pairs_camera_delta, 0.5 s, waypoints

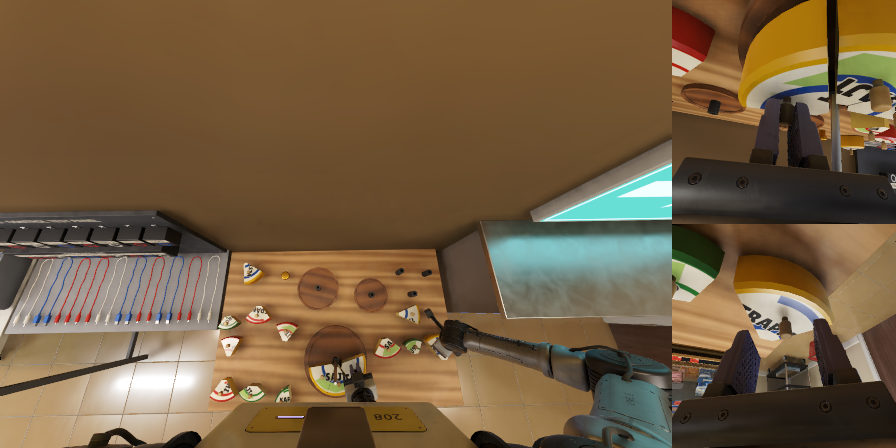R 397 439 821, 20 56 80, 76 -60 23, 53. L 68 510 779, -12 -14 98, -97 22 -9, 12. Base. Head 0 69. Camera 1878, 0 -36 -93

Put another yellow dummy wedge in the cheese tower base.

R: position x=+12 y=+21 z=+17 rotation rx=+0.0 ry=-0.2 rz=-0.4 grip=-53 | L: position x=-8 y=+2 z=+13 rotation rx=-0.1 ry=+0.0 rz=+0.1 grip=+15 | base forward=+0 left=+0 turn_left=+0.0 | head pan=-0.1 tilt=+0.0
